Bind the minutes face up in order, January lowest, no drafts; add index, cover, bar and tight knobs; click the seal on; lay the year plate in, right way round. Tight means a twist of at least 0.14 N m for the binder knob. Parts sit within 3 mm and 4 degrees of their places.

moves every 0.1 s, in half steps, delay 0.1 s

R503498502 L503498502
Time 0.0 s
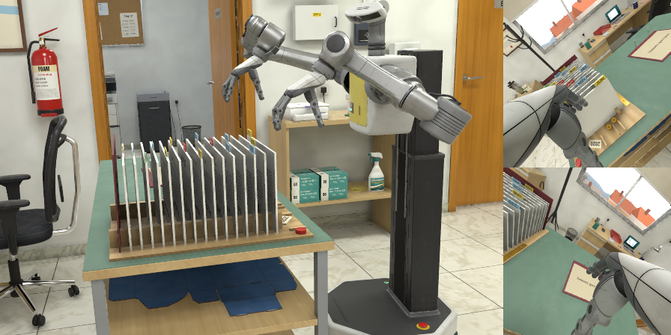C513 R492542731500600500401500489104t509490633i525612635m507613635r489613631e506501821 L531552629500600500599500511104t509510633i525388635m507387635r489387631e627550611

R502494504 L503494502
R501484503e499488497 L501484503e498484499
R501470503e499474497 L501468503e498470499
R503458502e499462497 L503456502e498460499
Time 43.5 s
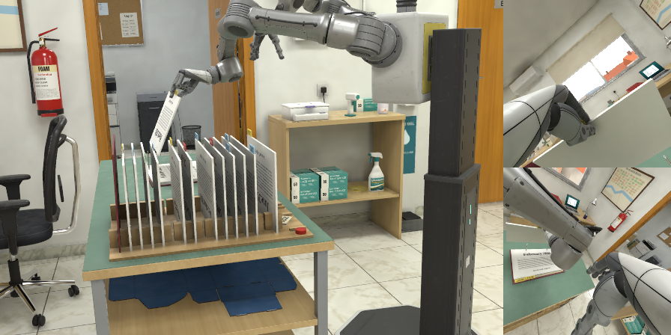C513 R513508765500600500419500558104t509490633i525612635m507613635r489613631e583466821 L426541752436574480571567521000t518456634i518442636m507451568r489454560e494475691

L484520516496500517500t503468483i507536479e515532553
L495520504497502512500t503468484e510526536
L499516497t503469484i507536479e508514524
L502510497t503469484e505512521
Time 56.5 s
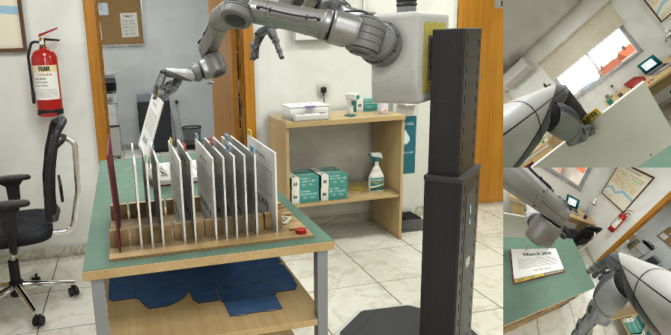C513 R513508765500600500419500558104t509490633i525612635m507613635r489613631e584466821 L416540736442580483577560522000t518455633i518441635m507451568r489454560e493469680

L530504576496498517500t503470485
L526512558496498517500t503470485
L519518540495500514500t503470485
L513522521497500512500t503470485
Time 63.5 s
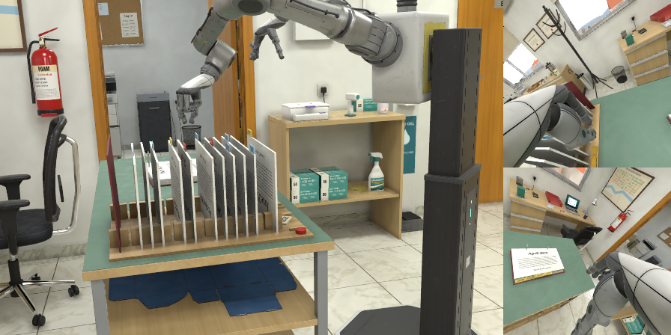C513 R513508765500600500419500558104t509490633i525612635m507613635r489613631e584466821 L447551675492600495578509562001t517462634i517437635m507452580r489457571e503461628

L494474395505508489500
L495480393506510492500
L495484393504512493500
L496488391503516495500
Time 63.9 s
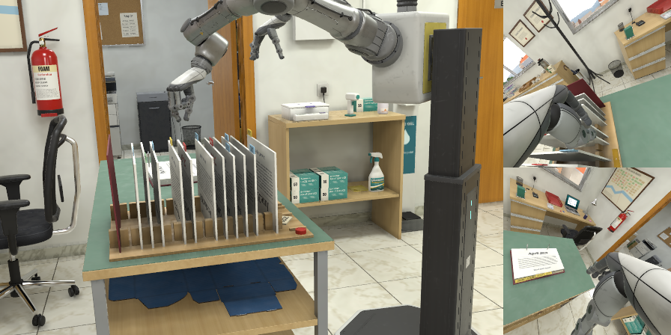C513 R513508765500600500419500558104t509490633i525612635m507613635r489613631e584466821 L446547652500600500582500557001t517462634i517437635m507452580r489457571e516463605

L498490392502518497500
L498490392502518497500
L498492392502518497500
L498496392502520497500e556524456
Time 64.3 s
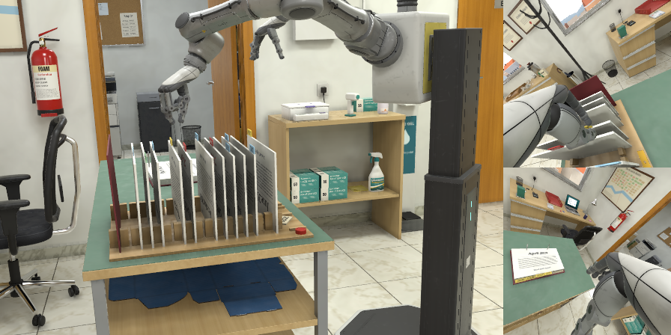C513 R513508765500600500419500558104t509490633i525612635m507613635r489613631e584466821 L445545629504600501589496546001t517462634i517437635m507452580r489457571e532468590

L503508400502522501500
L508522414500524507500
L512530433497522508500
L511526459497518508500
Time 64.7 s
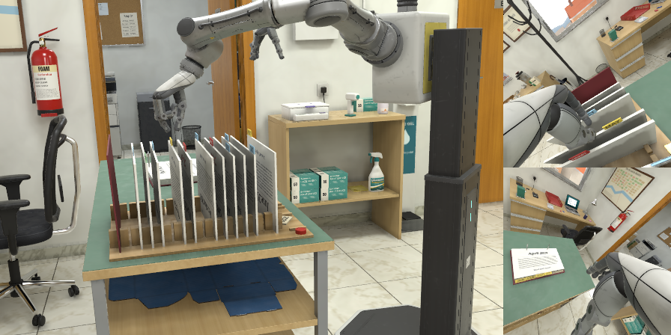C513 R513508765500600500419500558104t509490633i525612635m507613635r489613631e584466821 L445549608503600501595497530001t517462634i517437635m507452580r489457571e544473581

L510516482498512506500
L507504493
L504498501
hold
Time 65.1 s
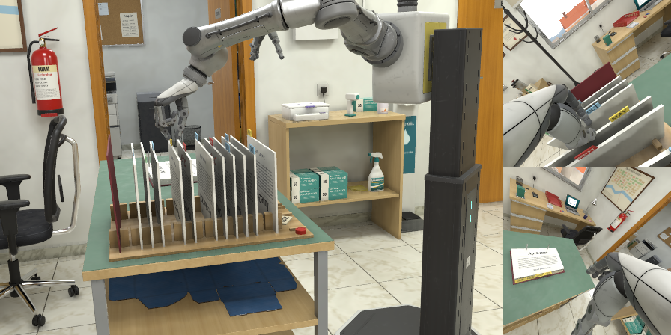C513 R513508765500600500419500558104t509490633i525612635m507613635r489613631e584466821 L446552604500600500597500523001t517462634i517437635m507452580r489457571e548474579

hold
L503518499
L502538497
L502542497
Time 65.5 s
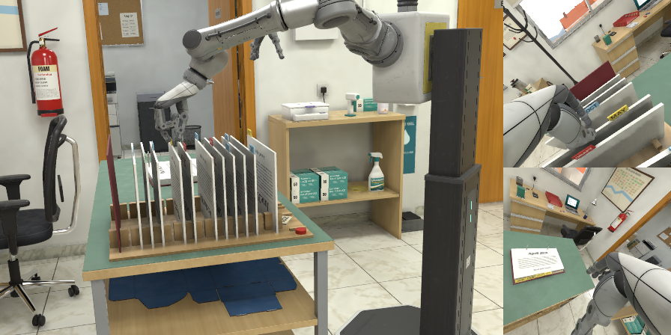C513 R513508765500600500419500558104t509490633i525612635m507613635r489613631e584466821 L446555604500600500597500523001t517462634i517437635m507452580r489457571e548474579

L503536499e474484516
L504522501e477482516
L504512501
hold
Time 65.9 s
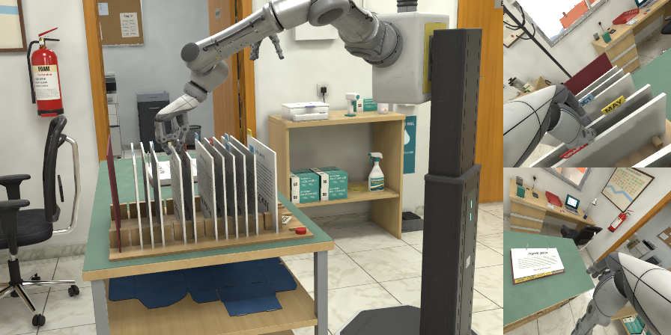C513 R513508765500600500419500558104t509490633i525612635m507613635r489613631e584466821 L446562603500600500597500524001t517462634i517437635m507452580r489457571e544471582

L504500501
Lt500499500i500501500
Lt500496500i500504500
hold
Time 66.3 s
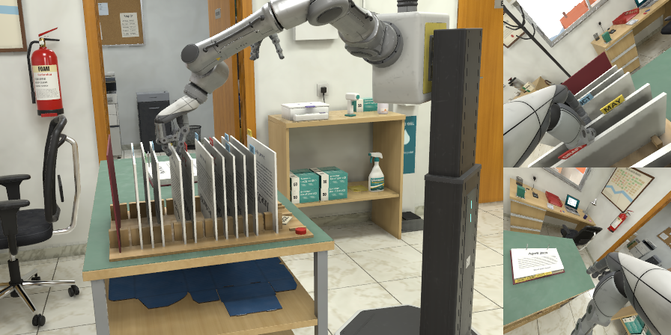C513 R513508765500600500419500558104t509490633i525612635m507613635r489613631e584466821 L446563604500600500597500524000t517461634i517437635m507452580r489457571e543471582

Lt501496500i501505500
Lt500499500i500502500
Lt501487495i502513495m500501498r500500499
Lt503474488i505525487m500500496r500500497
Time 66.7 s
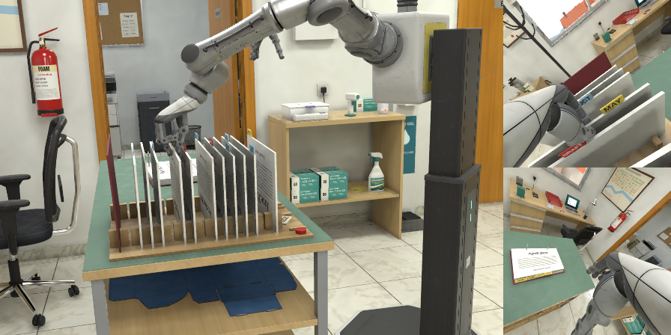C513 R513508765500600500419500558104t509490633i525612635m507613635r489613631e584466821 L446563604500600500597500524000t517459635i517440636m507453580r489457571e543471582

Lt504465482i507533481
Lt504467483m500500497r500500497
Lt504467483m500500497r500500497
L504490501t504467483m500500497r500500497
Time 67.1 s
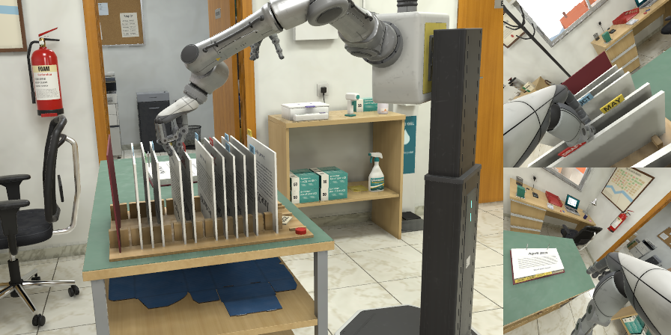C513 R513508765500600500419500558104t509490633i525612635m507613635r489613631e584466821 L446563603500600500597500524000t517457634i518442635m507453576r489457568e543471582

L504460501t504467483m500500497r500500497
L504428505t504467483m500500497r500499497
L500410522t504467483m500500497r500499497
L493412546t504467483m500500497r500499497
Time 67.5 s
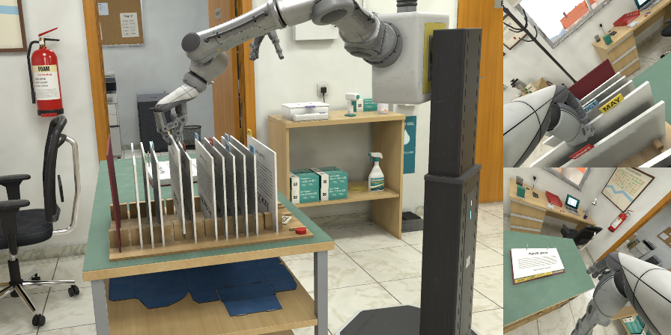C513 R513508765500600500419500558104t509490633i525612635m507613635r489613631e584466821 L446553604500600500597500524000t517457634i518442635m507452572r489456564e546471580

L486438578t504467483m500500497r500499498
L479470602t504467483m500499497
L474486613t504467483r500498499
L474488613t504467483
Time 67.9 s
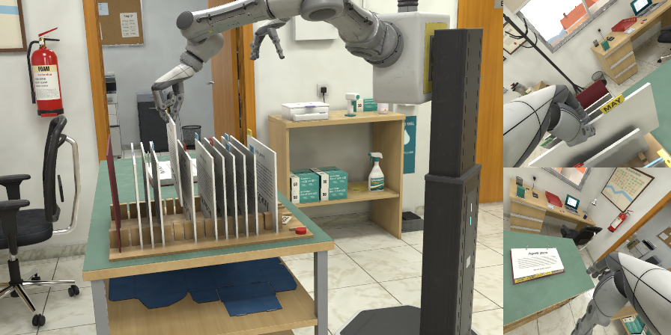C513 R513508765500600500419500558104t509490633i525612635m507613635r489613631e584466821 L442543621500600500597500524000t517457634i518442635m507452569r489455561e542469583

L478486611t504467483
L482484609t504467483
L482484609t504467483e429486565
L481486610t504467483e429486573
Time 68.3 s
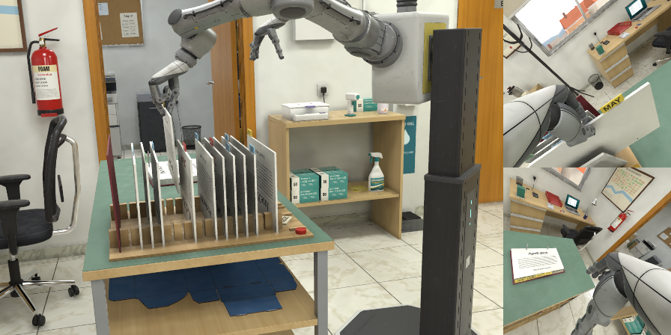C513 R513508765500600500419500558104t509490633i525612635m507613635r489613631e584466821 L436541645500600500597500524000t517457634i518442635m507451568r489453560e527467594

L478486611t504467483e432484579
L478488611t504467483
L480488612499500504500t504467483
L485490611499500509500t504467483
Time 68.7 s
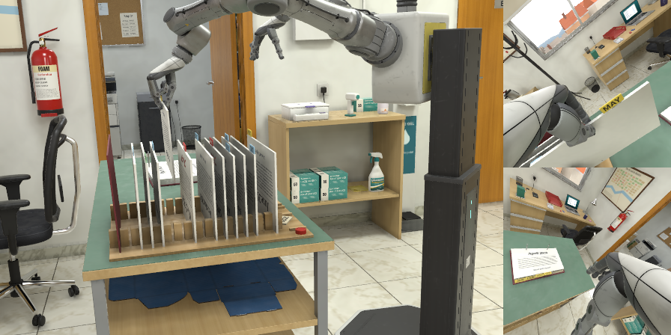C513 R513508765500600500419500558104t509490633i525612635m507613635r489613631e584466821 L430539669500600500597500524000t517457634i518442635m507451568r489453560e513463609

L490490611496500517500t504467483
L497494611494500523500t504467483
L500498614493498529500t504467483e457492606
L502498615492498533500t504467483e460496616
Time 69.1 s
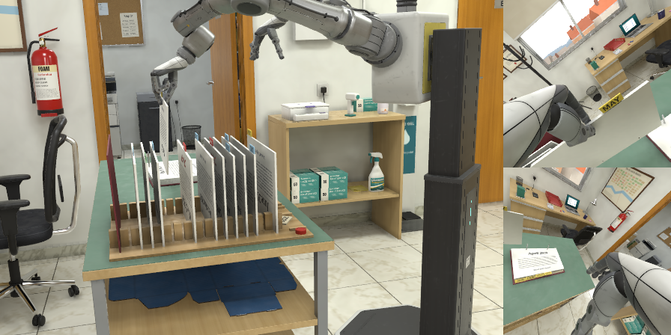C513 R513508765500600500419500558104t509490633i525612635m507613635r489613631e584466821 L427538693487599497596513524000t517457634i518442635m507451568r489453560e503462627

L502500615491498535500t504467483e465504623
L502500615491498535500t504467483e470512630
L503500613491498535500t504467483e477516637
L503502613492498533500t504468483e485524642
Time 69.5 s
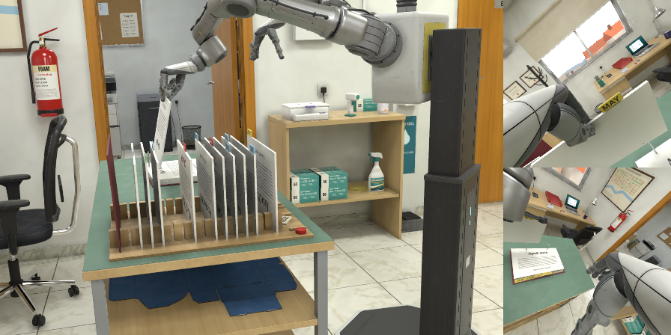C513 R513508765500600500419500558104t509490633i525612635m507613635r489613631e584466821 L425539718464593490590538524000t517456633i518442635m507451568r489453560e496462652

L503502613492498533500t504468483
L502502610489496534500t504468483i507533481
L502502600490496532500t504469484
L503504589493498529500t503469484
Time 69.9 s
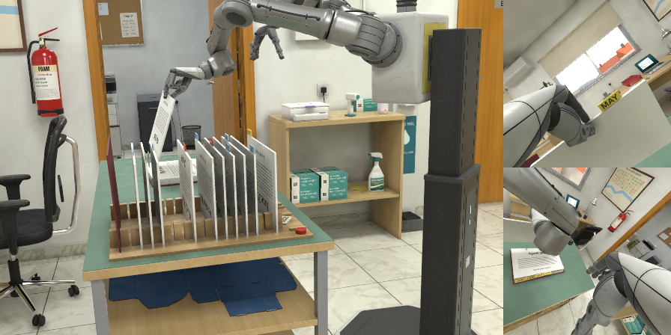C513 R513508765500600500419500558104t509490633i525612635m507613635r489613631e584466821 L424540742444581483578559523000t518455633i518441635m507451568r489453560e494467681

L503508567493500524500t503469485
L505516547495500521500t503469485
L503522524496500517500t503469485
L503520509497500512500t503469484
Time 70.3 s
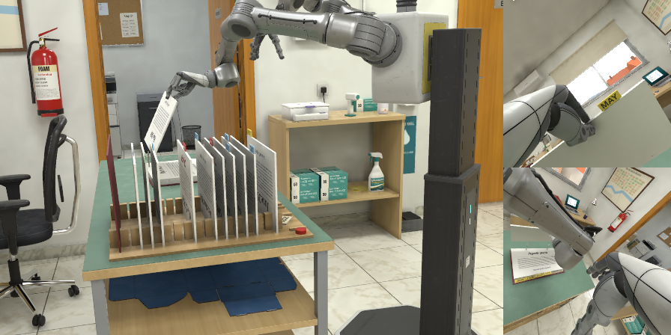C513 R513508765500600500419500558104t509490633i525612635m507613635r489613631e583466821 L423543755432570480567571521000t518456633i518441635m507451568r489453560e498475700

L503516499t503469484
L504510498t503469484
L504504498499500502500t503469484
L503500499t503469484
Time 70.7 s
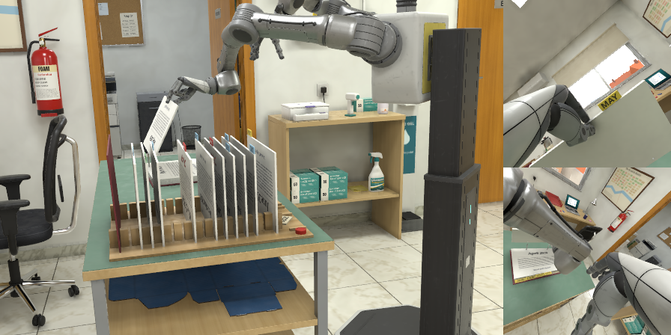C513 R513508765500600500419500558104t509490633i525612635m507613635r489613631e584466821 L423546756429567479564574520000t518455633i518441635m507451568r489453560e498480704

L503498499t503470484
Lt503470484
Lt503470484
Lt503470485
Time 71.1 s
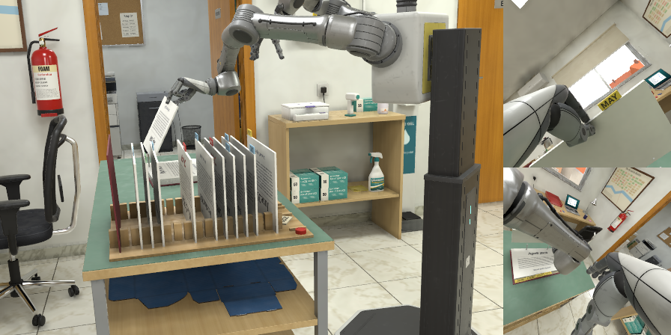C513 R513508765500600500419500558104t509490633i525612635m507613635r489613631e584466821 L423547756429567479564574520000t518455633i518441635m507451568r489453560e498480704

Lt503470485
Lt503470485i507534480
Lt503470485
Lt503470485
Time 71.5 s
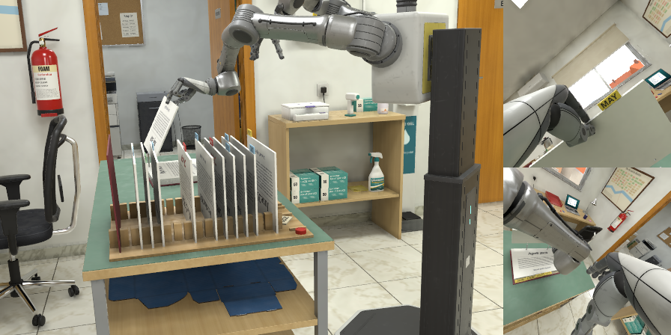C513 R513508765500600500419500558104t509490633i525612635m507613635r489613631e584466821 L423547756429567479564574520000t518455633i518441635m507451568r489453560e498480704

L502496497501500503500t503470485
L499494494499500504500t503470485
L496504492498500506500t503470485
L493526493498500506500t503470485
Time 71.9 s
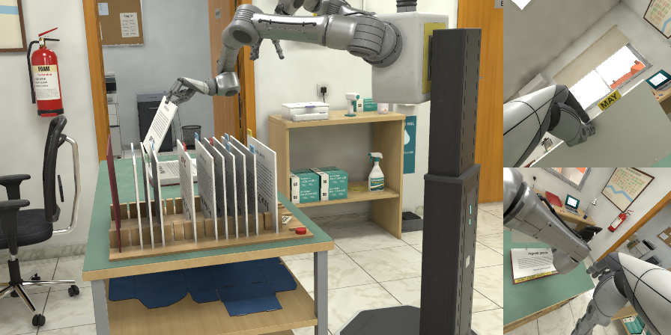C513 R513508765500600500419500558104t509490633i525612635m507613635r489613631e584466821 L422547755428566478563575520000t518455633i518441635m507451568r489453560e498480704

L510544500498500506500t503470485e512536535
L540546513497500508500t503470485e521534548
L561542520495500511500t503470485
L566542521495500514500t503470486i507535480
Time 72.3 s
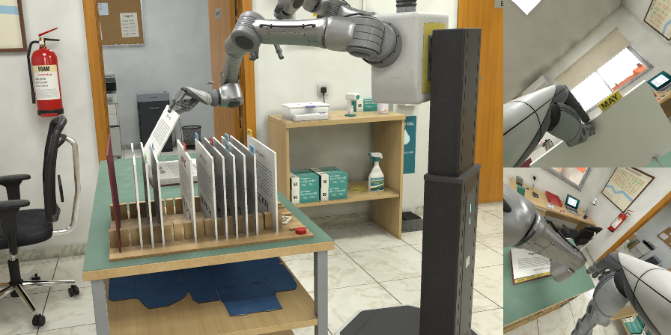C513 R513508765500600500419500558104t509490633i525612635m507613635r489613631e584466821 L426556756425562477559578518000t518455633i518441635m507451568r489453560e500486709

Re499504502 L561542517495498514500t503470485e532546556
L555542515495498514500t503469485e537546559
L550544519495500514500t503469484
L544552520497500512500t503468484i507533480
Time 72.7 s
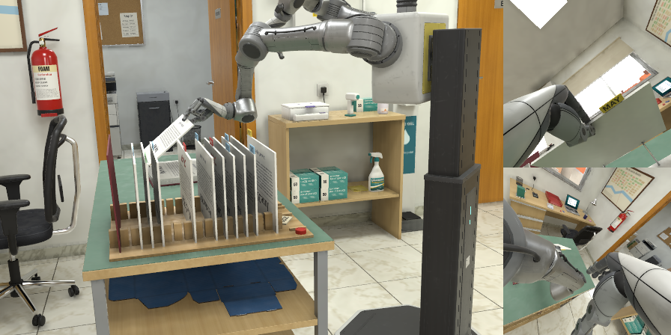C513 R513508765500600500419500558104t509490633i525612635m507613635r489613631e583466821 L437566760419553476551585516000t517457634i518442635m507451568r489453560e506494720

L538554519495498514500t503468484
L535558516495500514500t503468484
L527558511497500512500t504467483i507532481
L518558505498500511500t504467483
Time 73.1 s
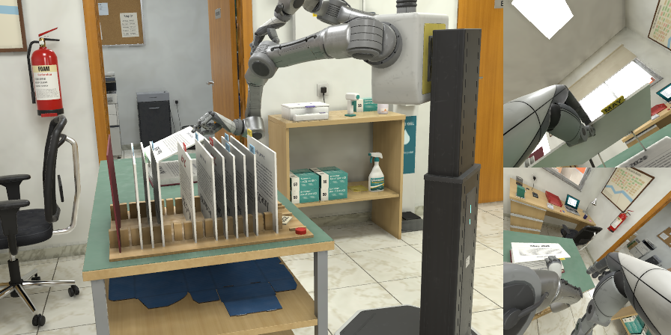C513 R513508765500600500419500558104t509490633i525612635m507613635r489613631e583466821 L444578764414544474542590513000t517458634i518443635m507451568r489453560e513509728

L511544502498500506500t504466483
L507520500t504466483
L504502498500502500500t504466483
Lt504466483
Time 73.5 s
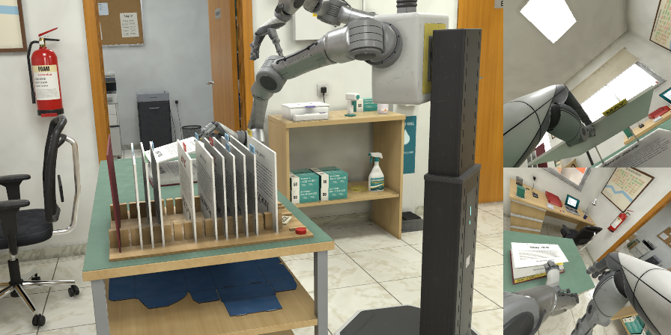C513 R513508765500600500419500558104t509490633i525612635m507613635r489613631e584466821 L446586764413540473538592512000t517458634i518443634m507451568r489453560e519522730

Lt504466483
L504498501t501482493i503517493
L509504501t500499500i500501500
L507516500501500496500t500501500i500499500
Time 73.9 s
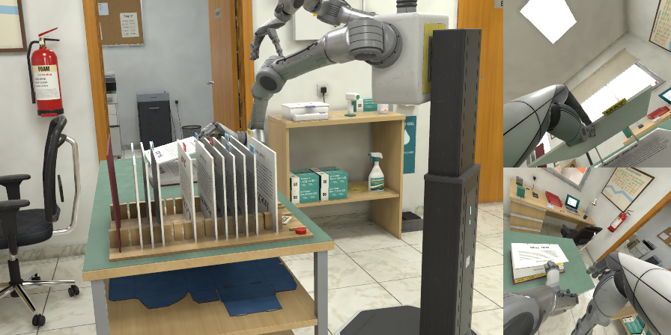C513 R513508765500600500419500558104t509490633i525612635m507613635r489613631e584466821 L446586764412540473538592512000t517459634i518443635m507451568r489453560e519522730

L499530497502500489500
L498530496505500486500t500499499i500499499
L506518499506500485500t500499499
L506510499505500482500t500502499i499495500
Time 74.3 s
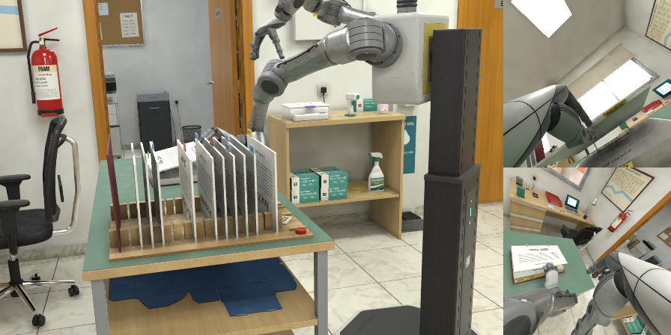C513 R513508765500600500419500558104t509490633i525612635m507613635r489613631e584466821 L446593765416547474545588514000t516462635i518442634m507451568r489453560e520525729

L498506496504500483500
L493520496506500485500i500498500
L497544498506500485500
L513546502505500486500t500499499
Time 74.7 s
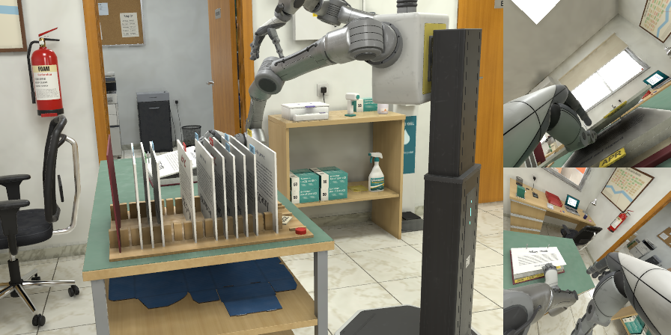C513 R513508765500600500419500558104t509490633i525612635m507613635r489613631e584466821 L445598764422558476555582518005t516466634i517438634m507451568r489453560e518523728

L540524508503502488500
L558496510505500486500t500499500i499499501m500502512r500503511
L568476503505500486500t500493499i500503499r500503510
L562462479505498486500t501483495i502514495m500501507r500502506
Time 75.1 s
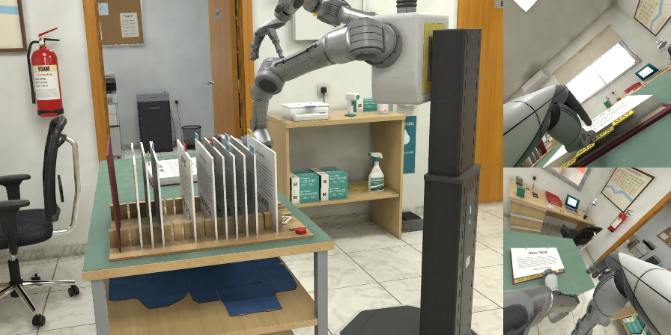C513 R513508765500600500419500558104t509490633i525612635m507613635r489613631e584466821 L454602766428566478563575520003t516465634i517438635m507453574r489456566e518523728

L545448441506494485500t500501501i500498501m500499503r500500503e455414474
L532440413506492485500t499503502i499494503
L527436403506492485500t499502501i499496501m500499500r500500501
L526438404504490483500t500501501i500498501m500500501r500500501
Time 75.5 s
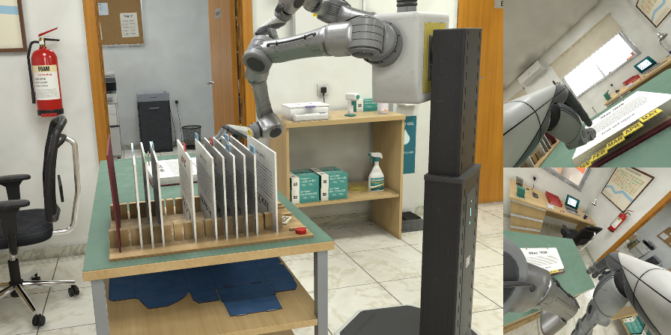C513 R513508765500600500419500558104t509490633i525612635m507613635r489613631e583466821 L464592754436574480570567525000t517461634i517438635m507453580r489456571e508505722

L525436406504490483500i500499500
L527436407506492485500
L527438407505492486500
L528438405503490485500
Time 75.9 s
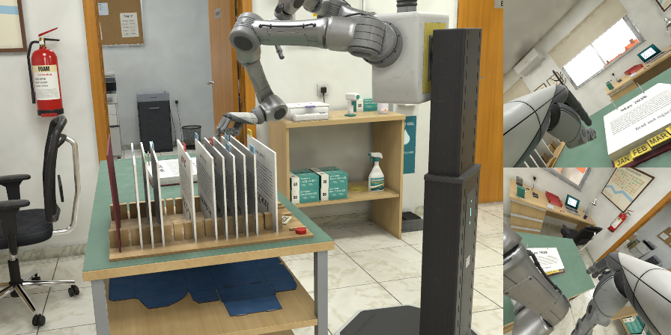C513 R513508765500600500419500558104t509490633i525612635m507613635r489613631e584466821 L470579734446582481576557531000t516462635i517438635m507453580r489456572e498487706

L526438404504490483500
L526438404506492485500
L528438405505492486500
L528438405503492485500
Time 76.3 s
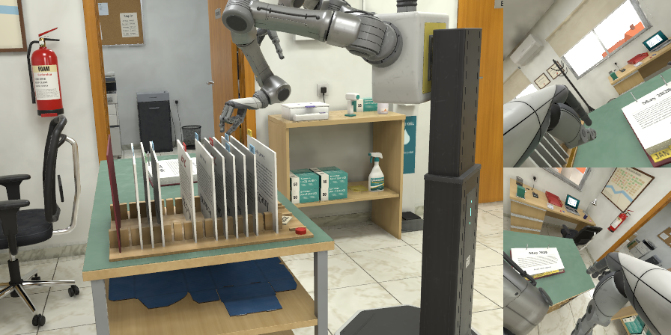C513 R513508765500600500419500558104t509490633i525612635m507613635r489613631e584466821 L476566714457589483580546537001t516462635i517437635m507453580r489456572e494471686

L526440404504492483500
L527446403504494483500
L530452399505496486500e522464353
L529458397505500486500
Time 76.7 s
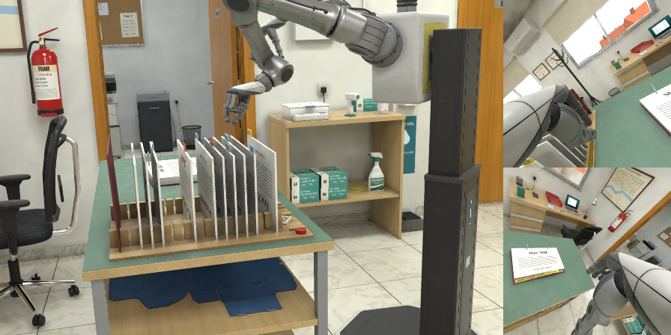C513 R513508765500600500419500558104t509490633i525612635m507613635r489613631e584466821 L482555693468594485583535542001t516462635i517437635m507453580r489456572e496458660

L529462394503500485500
L531468393504502483500
L531476393506504485500
L529482401506506487500
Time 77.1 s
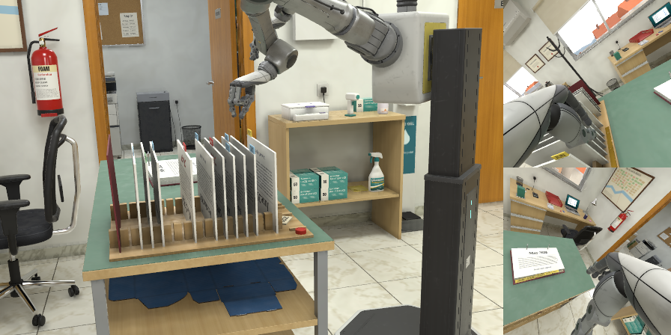C513 R513508765500600500419500558104t509490633i525612635m507613635r489613631e584466821 L488548670479597489588523542001t516462635i517437635m507453580r489456572e508455622

L526486411504506491500
L522490421501506491500e632610360
L522494425502506489500e646642381
Re498504499 L524496422506506487500e657626411
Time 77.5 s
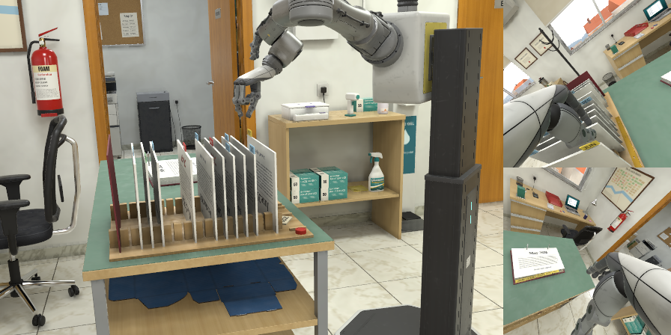C513 R513508765500600500419500558104t509490633i525612635m507613635r489613631e584466821 L493545652487599494591515538001t516462635i517437635m507453580r489456572e537473585

L526496411505506489500e658570438
L525494413504508491500e643514464
L525494420504508491500e624476481
L521498430503506492500e598430494
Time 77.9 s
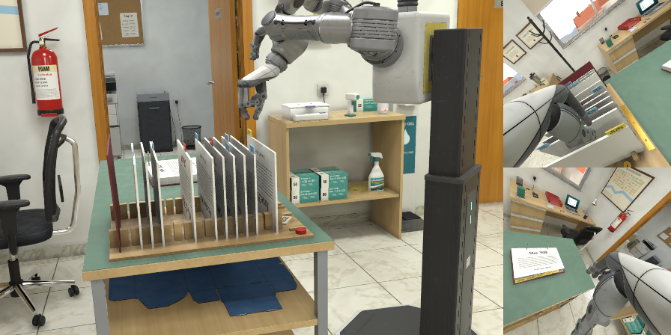C513 R513508765500600500419500558104t509490633i525612635m507613635r489613631e584467821 L499545634495600498594505533001t516462635i517437635m507453580r489456572e571490571

L516508441501506496500e564378512
L514516451501508498500e537354530
L513518456502508497500e513354545
L514520461501508498500e496382545
